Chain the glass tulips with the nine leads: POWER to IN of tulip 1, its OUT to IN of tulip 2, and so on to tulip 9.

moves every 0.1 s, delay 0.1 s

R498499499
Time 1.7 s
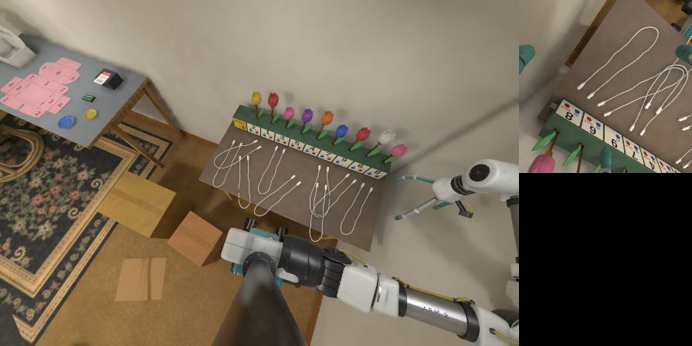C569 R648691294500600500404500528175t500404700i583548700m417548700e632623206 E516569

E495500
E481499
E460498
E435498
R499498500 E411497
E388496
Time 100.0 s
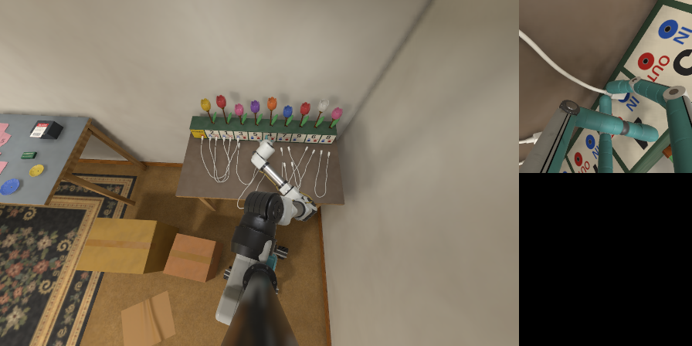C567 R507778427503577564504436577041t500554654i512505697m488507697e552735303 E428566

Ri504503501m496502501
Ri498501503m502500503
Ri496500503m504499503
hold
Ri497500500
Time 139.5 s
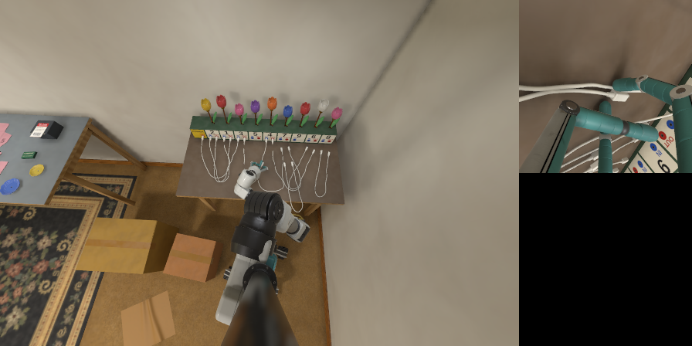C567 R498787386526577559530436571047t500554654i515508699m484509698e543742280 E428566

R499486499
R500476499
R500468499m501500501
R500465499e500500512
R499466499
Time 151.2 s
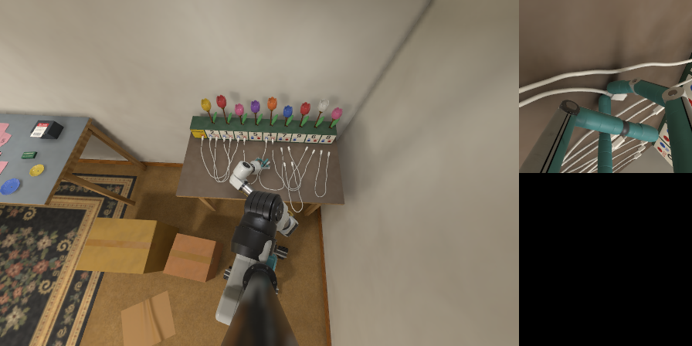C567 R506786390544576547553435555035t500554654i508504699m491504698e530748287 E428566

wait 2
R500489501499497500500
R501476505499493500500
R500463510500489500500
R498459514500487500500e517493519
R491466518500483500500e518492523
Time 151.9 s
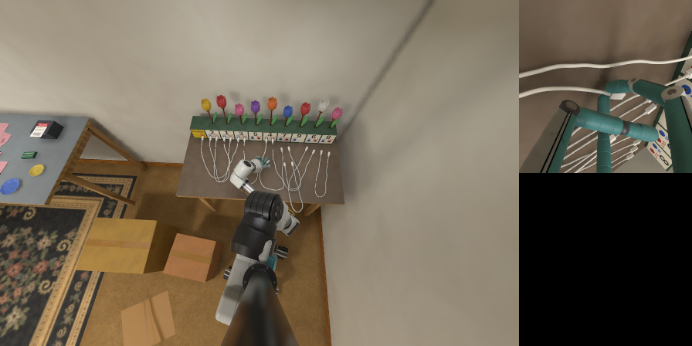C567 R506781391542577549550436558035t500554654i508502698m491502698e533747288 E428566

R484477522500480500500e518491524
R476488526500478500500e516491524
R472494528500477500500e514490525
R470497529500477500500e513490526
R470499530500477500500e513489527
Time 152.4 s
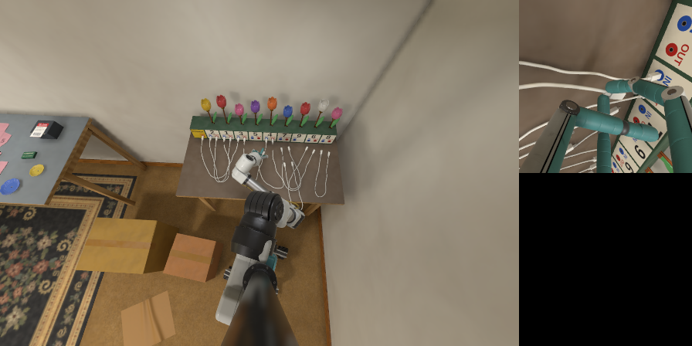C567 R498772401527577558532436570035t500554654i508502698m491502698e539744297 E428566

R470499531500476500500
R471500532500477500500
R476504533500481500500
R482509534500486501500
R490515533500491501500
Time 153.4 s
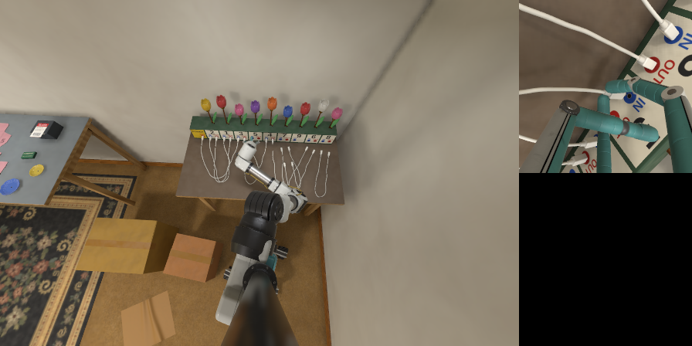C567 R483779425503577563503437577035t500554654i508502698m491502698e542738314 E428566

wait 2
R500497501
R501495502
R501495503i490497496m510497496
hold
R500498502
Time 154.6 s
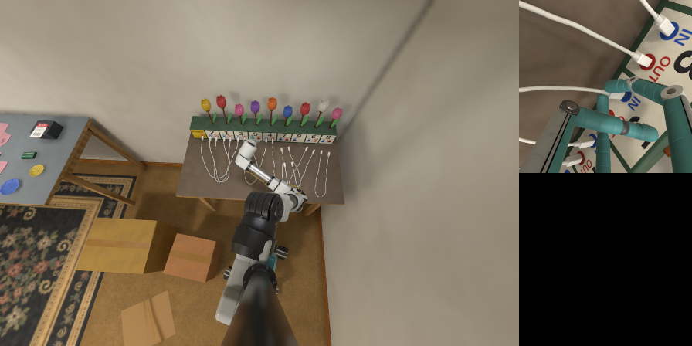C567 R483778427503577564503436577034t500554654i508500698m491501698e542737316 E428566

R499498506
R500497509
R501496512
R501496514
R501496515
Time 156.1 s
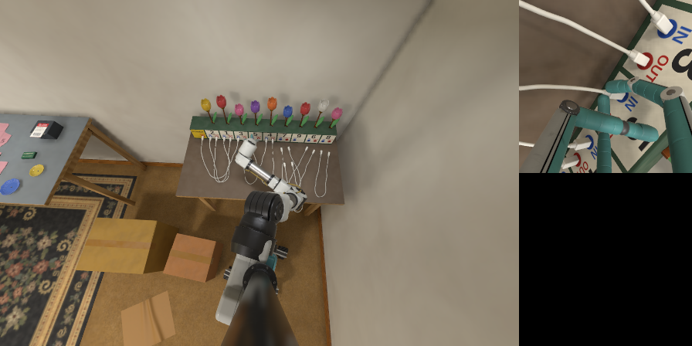C567 R483778429503577563503436577035t500554654i508502699m491503698e542737317 E428566

Ri490496496m510496496
Ri513508500m488507500
R500498497i511507499m489507498
Ri512507499m490507498
Ri503503500m497503500
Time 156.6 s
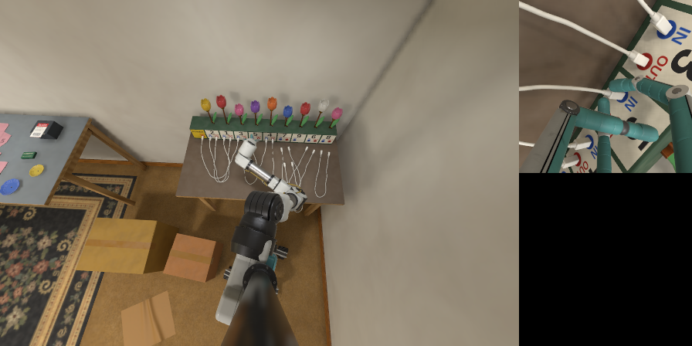C567 R482778429503577564503436577046t500554654i516507698m484507698e542737316 E428566

R500499499i498501501m502501502
Ri497500502m503500503
Ri497499501m503499502
Rm502499501
hold
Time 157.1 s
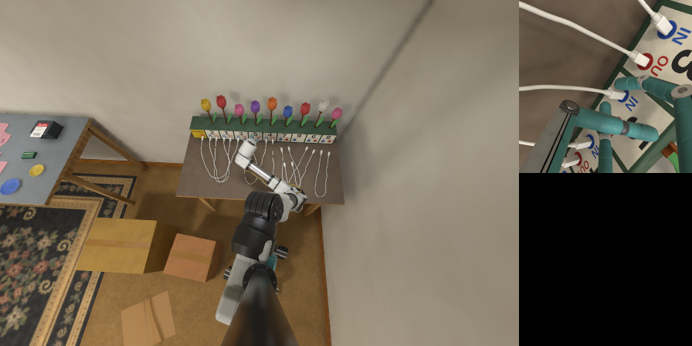C567 R482778429503577564503436577048t500554654i516509699m483509699e542737316 E428566

hold
R503488494500499500500
R509479488500498500500
R527478483500496500500
R546485481500494500500e542483473
R561492482501494500500e552477464
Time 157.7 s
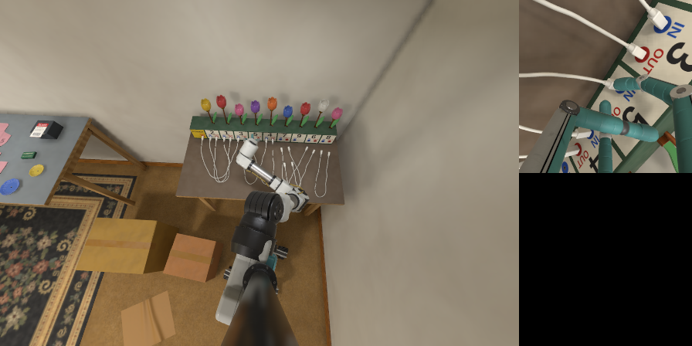C567 R484774427502577564502436577047t500554654i516509699m484509700e545736315 E428566

R568496483501493500500
R570498483501494500500
R570498483500494500500
R570498483501494500500
R569498483501494500500e529475456
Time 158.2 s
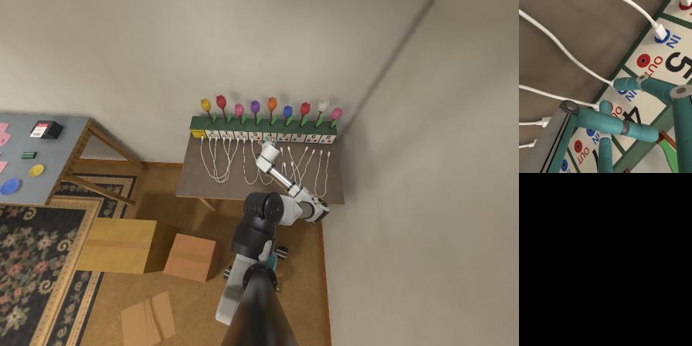C567 R511772420496577564495436577047t500554654i516509699m484509700e565726298 E428566

R561498485501494500500e513489458
R550498488e505495467
R531498492500497500500e502497481
R516499496
hold
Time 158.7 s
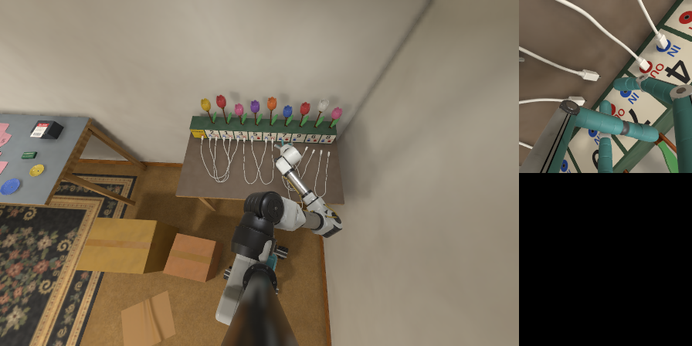C567 R533771415491576564490435576047t500554654i516509699m484509700e573719282 E428566

R500499499500500499500
R499499499
hold
R498505499
R498514499
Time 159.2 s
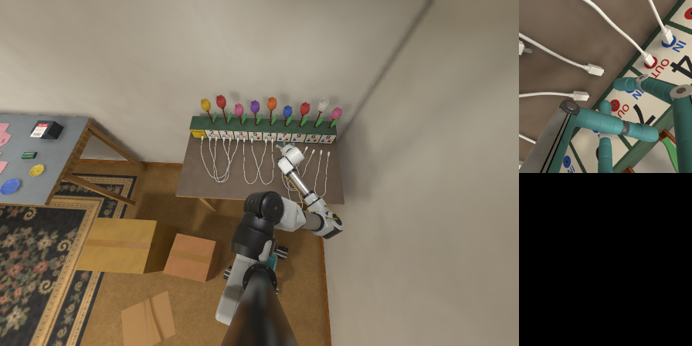C567 R535771415491576564489436576047t500554654i516509699m484509700e573719282 E428566

R497524500
R498530500500499500500
R498532499
R498529499
R498522499
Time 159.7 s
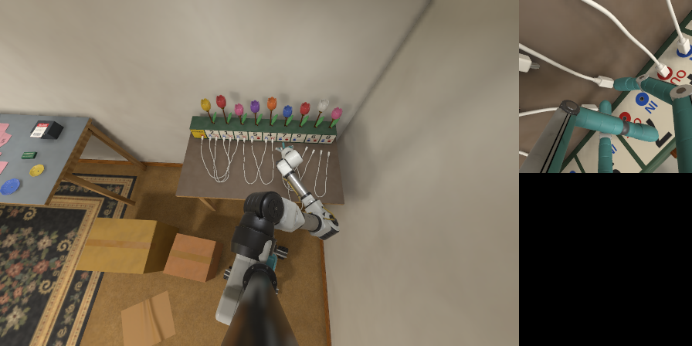C567 R535781415490577563489436576047t500554654i516509699m484509700e570722281 E428566

R499513499500500499500
hold
hold
hold
hold
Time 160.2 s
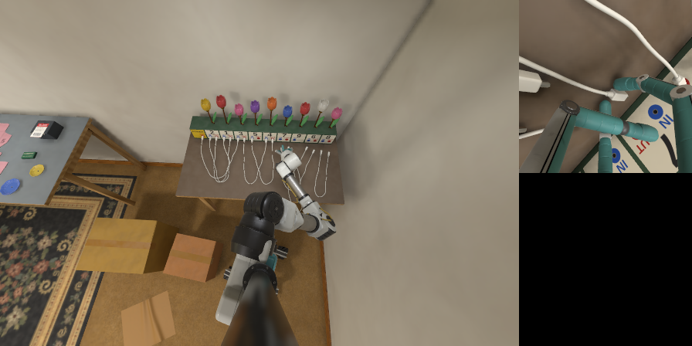C567 R535787415491577564488436576047t500554654i516509699m484509700e567724280 E428566

Ri493496499m508496498
hold
Ri493496498m508496498
Ri493496498m507496499
Ri492495498m506496499
Rm507496498
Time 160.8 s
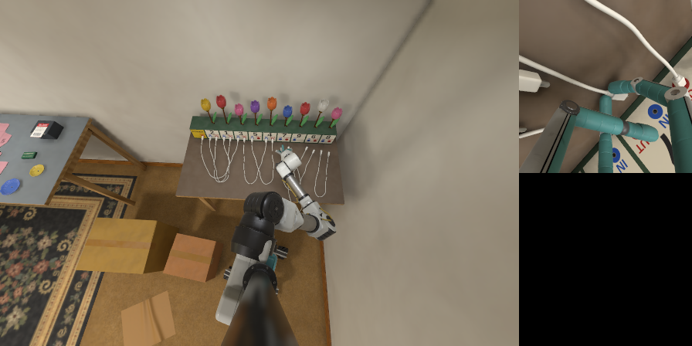C567 R535786415491577564488436576036t500554654i509505698m492505698e567724280 E428566

Ri491496497m509495497
Ri490496496m510495496
Ri489497496m510496496
Ri489498496m510497496
Ri488499496
Rm511497496
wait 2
R499489500500501500500
R498476501500502500500
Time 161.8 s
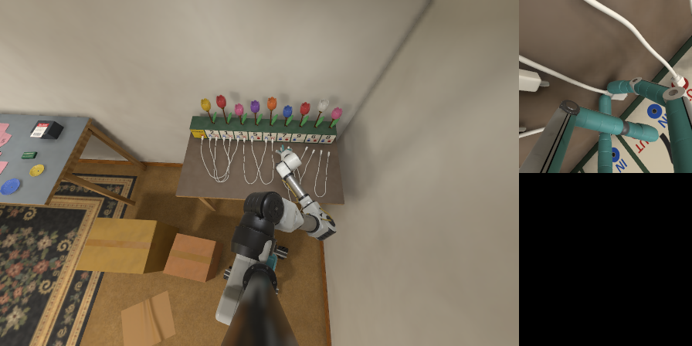C567 R535786415491577564488436576035t500554654i509504698m492504698e567724280 E428566

R494462503500504500500
R488458503500505500500
R471465505500506500500
R454477506500507500500
R440489506500507500500
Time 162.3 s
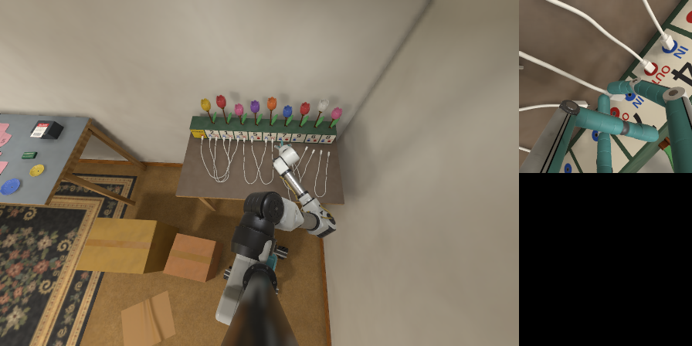C567 R530774416494577564493436576035t500554654i508504698m491503698e568724283 E428566

R435495507500507500500
R433497506500507500500e457530534
R434499507500507500500e456527535
R438502509500506500500
R445507513500505500500
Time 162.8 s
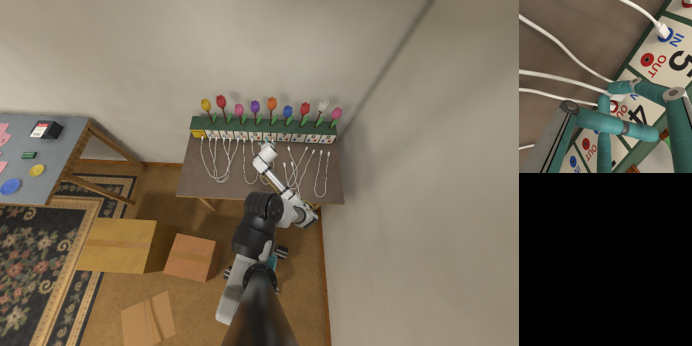C567 R505772419500577564500436577035t500554654i508504698m491503698e552736295 E428566

R462514516500504500500
R479518518
R492515513
R498509507
hold
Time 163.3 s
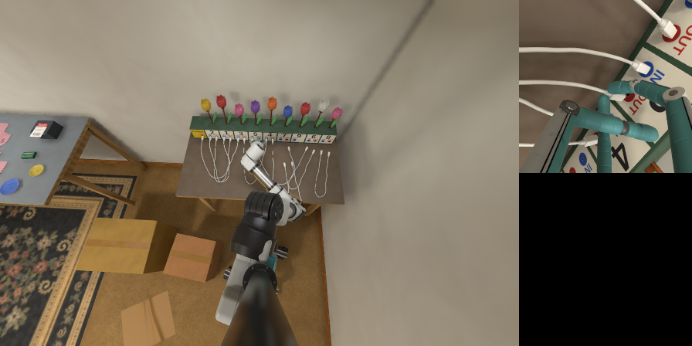C567 R494778425504577564504436577035t500554654i508504698m491503698e540742303 E428566

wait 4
R500498499
hold
R501498499
hold
hold
hold
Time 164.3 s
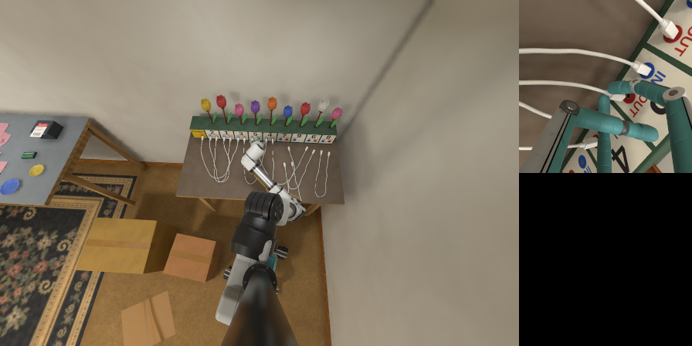C567 R494778425503577564504436577035t500554654i508504698m491503698e540742304 E428566

R498498499
R496497500
R496497501
R497498502
R499499502
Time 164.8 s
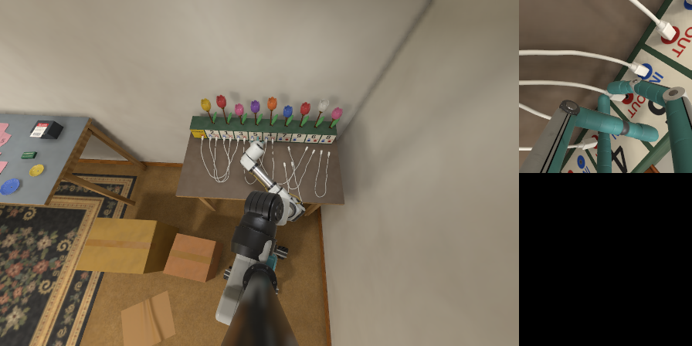C567 R493778425503577564504436577035t500554654i508504698m491503698e539742304 E428566

R500499503
R500498503
R500498503
R502498503
R504499503
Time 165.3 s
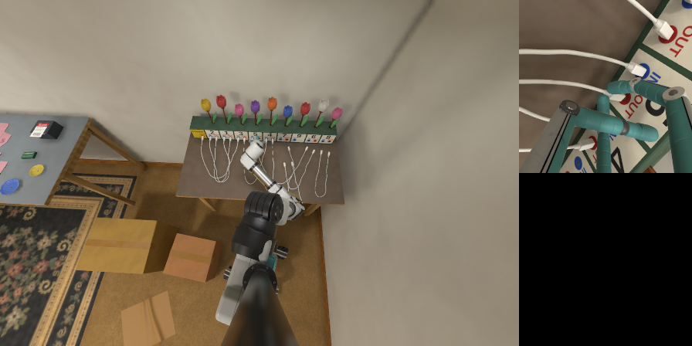C567 R493778427503577564504436577035t500554654i508504698m491502698e539742305 E428566

hold
hold
hold
hold
R501499501
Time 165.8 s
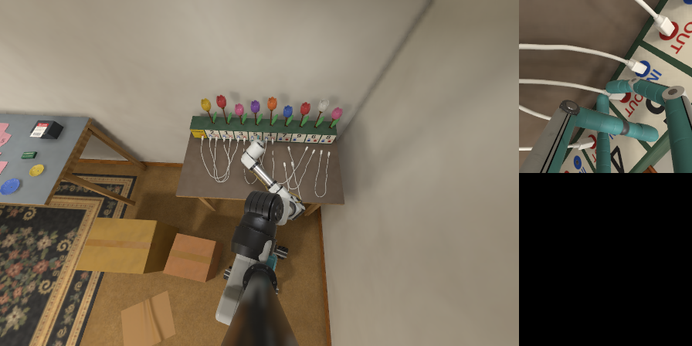C567 R494778428503577564504436577034t500554654i508502698m491501698e539742306 E428566

R502499503
R502498507
R502497512
R501496516e501495517
R502495518i489504498m511504498e500495518
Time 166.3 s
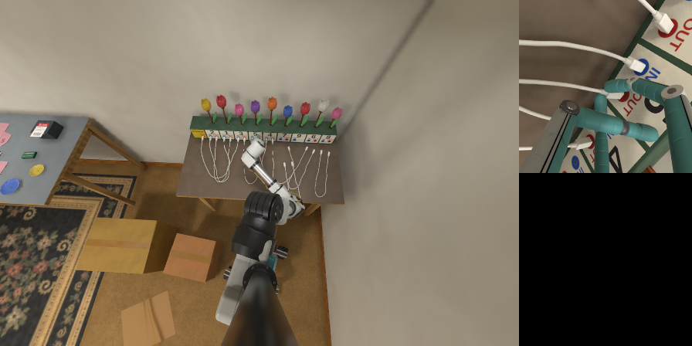C566 R494778430503577564504436577035t500554654i508499697m491497697e539742308 E428566

R501496516i490506499m510507499
R501497509i490508499m509510500
R501500498i491511500m507513501
R500503487i488507499m511508499
R501503486
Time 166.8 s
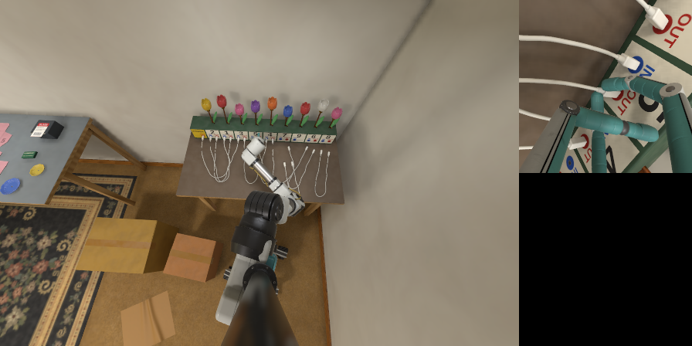C566 R494777432503577563504437577035t500554654i509498697m492495697e540741312 E428566

hold
Ri487498496m512498496
R500499496m511495495
Ri486496495
hold
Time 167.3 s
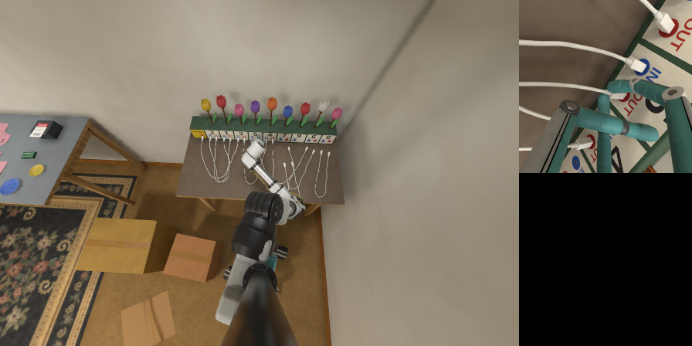C567 R494778428503577564504436577035t500554654i509504699m492502699e540741306 E428566

Ri508505500m489507500
Ri513508500m488507499
Ri513507499m489506498
Ri506503500m494504500
Ri497499501m500502502
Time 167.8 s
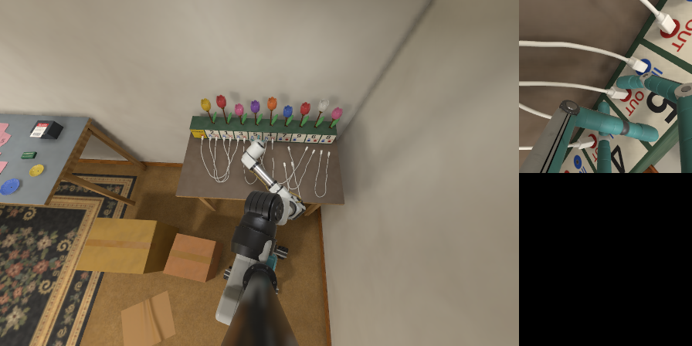C567 R494778428503577564504436577051t500554654i521511698m482508696e540741306 E428566

Ri495498501m502501503
Ri495498501m504499502
hold
hold
hold
R500497499
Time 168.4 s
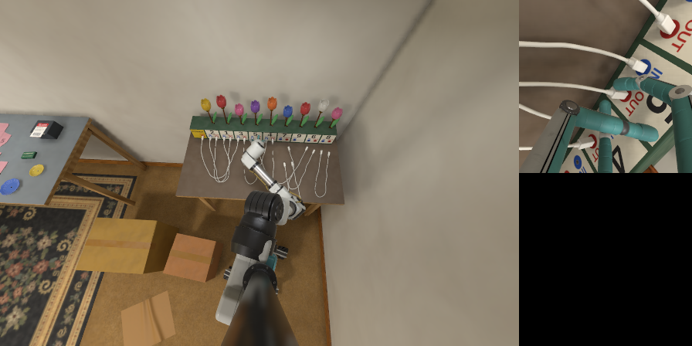C567 R494778428503577564504436577046t500554654i515508700m485508699e540741306 E428566

R503487495500502500500
R509477491500504500500
R528477489500507500500
R548484489500509500500e518494486
R564493489500510500500e524492480
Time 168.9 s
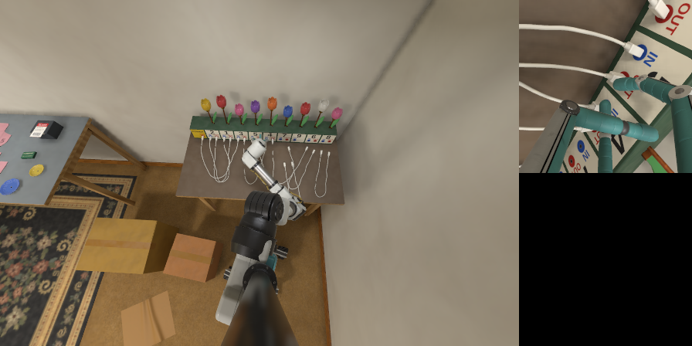C567 R499773426506577564508436576046t500554654i515508700m485508699e541741305 E428566

R571496490501510500500e526490477
R573498491501511499500e524490477
R572498491500511499500
R572498491500511499500
R572499491500511500500
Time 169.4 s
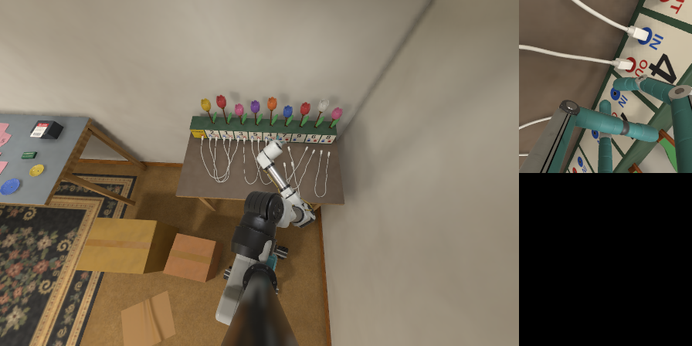C567 R528772422515577562518436574046t500554654i515508700m485508699e550738296 E428566

R573499491500511500500
R573498492501510500500e518488486
R573499492500510499500e519487488
R571498492501510499500e518487490
R563498492500510499500
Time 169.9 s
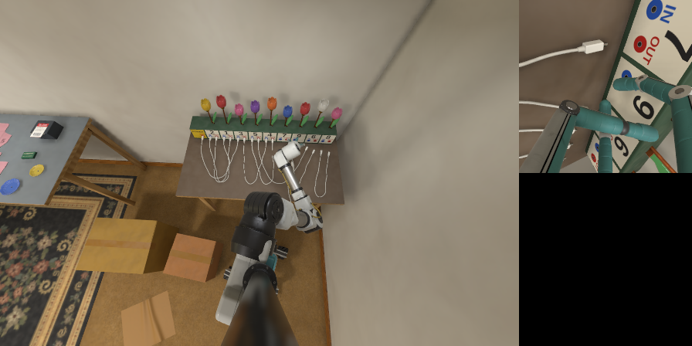C567 R558772419524577560529436571046t500554654i515508700m485508699e557733288 E428566

R552498493500508500500
R533499495500505500500
R517499497
R505499499
hold
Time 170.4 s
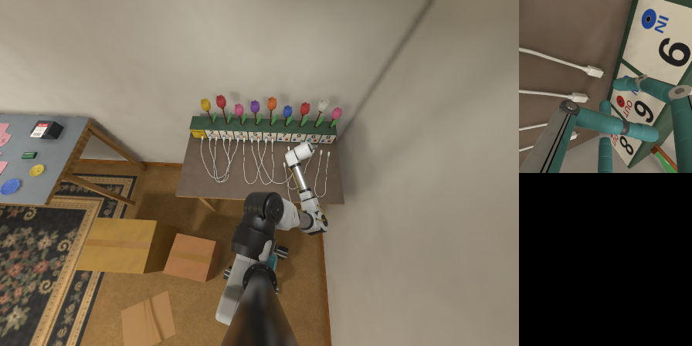C567 R574772417529577557535436568046t500554654i515508700m485508699e561730285 E428566

hold
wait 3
R497498500
hold
hold
hold
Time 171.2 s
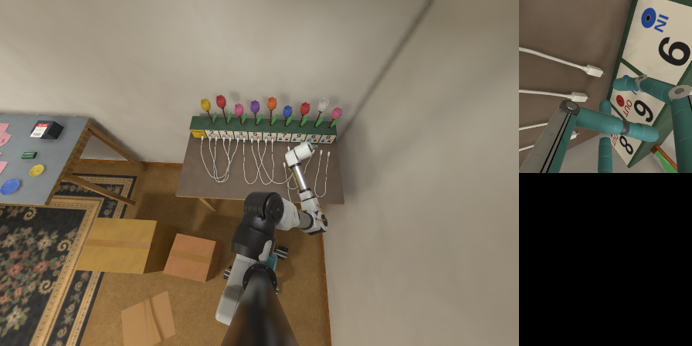C567 R575772418529577557535436568046t500554654i515508700m485508699e561730285 E428566

hold
R498509499500501500500
R499519499
R499529499
R499532499
R499530499
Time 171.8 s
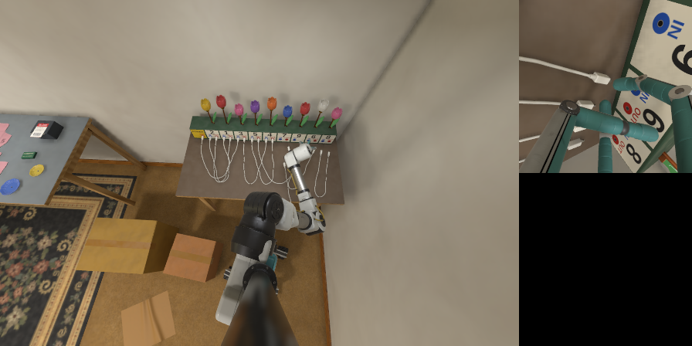C567 R575777418529577557535436568046t500554654i515508700m485508699e559732285 E428566

R499526499
R499517499
hold
hold
hold
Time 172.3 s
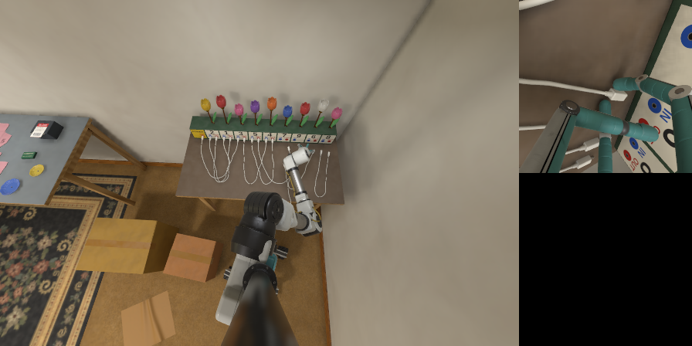C567 R575787418529577557535436568046t500554654i515508700m485508699e556734284 E428566

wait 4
R500498499
hold
hold
Ri492496498m508496499
hold
Ri492496498m508496498
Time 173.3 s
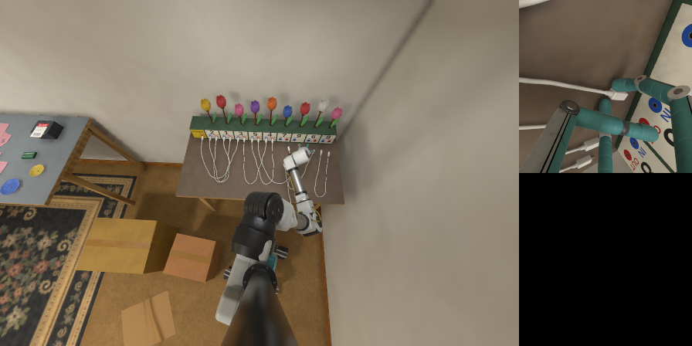C567 R575786417529577557535436568040t500554654i511506699m489506699e556734284 E428566

Ri493496498m508495497
Ri492496498m509495497
Ri492496497m509495496
Ri490496496m510496496
hold
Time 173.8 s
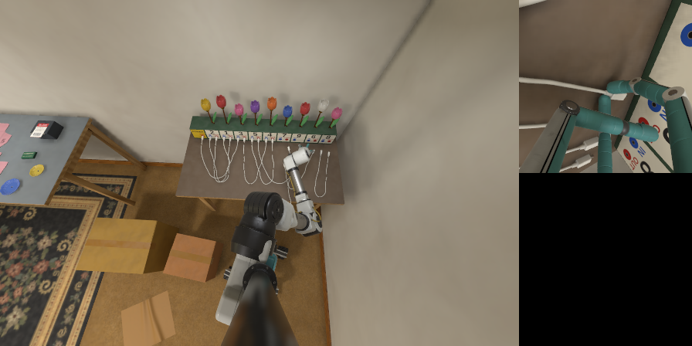C567 R575786418530576557535436568035t500554654i508504698m491504698e556734284 E428566

Ri489498496m511498496
hold
Ri488499496
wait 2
R493493498500495499500
R487487497500490499500
R479486496500484500500e520484492
R472489496500481500500e521482491
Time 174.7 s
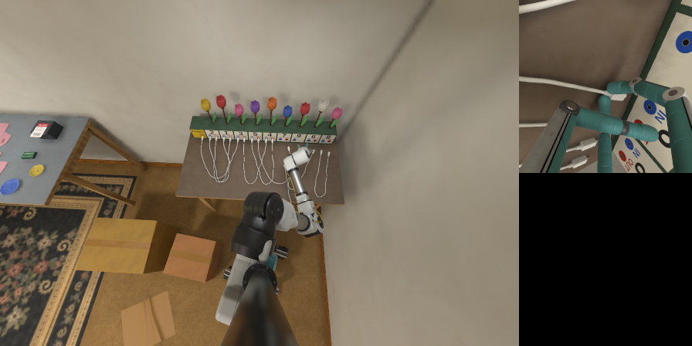C567 R573785417527576559531436570035t500554654i508504698m491504698e557733283 E428566

R468495496500479500500
R467499496500480500500
R471505497500485500500
R476510497
R483509498
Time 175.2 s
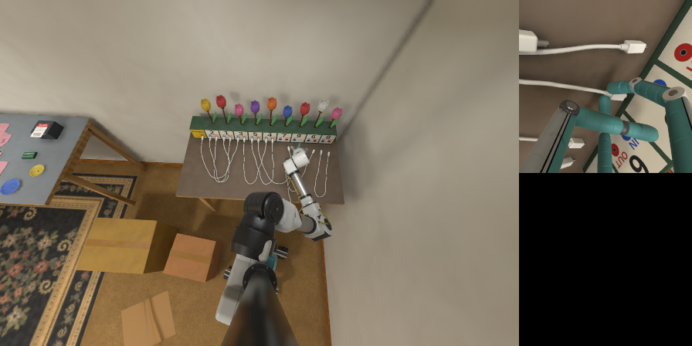C567 R560784416511577563512436576035t500554654i508504698m491504698e564728279 E428566

hold
R496501499
hold
hold
hold
Ri504502499m495503500
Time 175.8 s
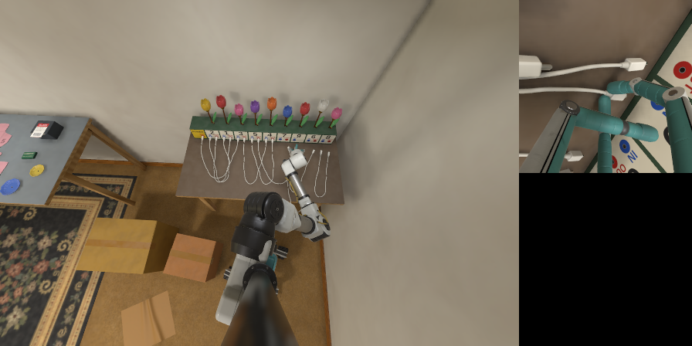C567 R557786416510577564511436576035t500554654i508504698m491504698e562729279 E428566

Rm496502499
Ri504502499
Ri507504501m495503501
Ri505503502m497503502
Ri503502502
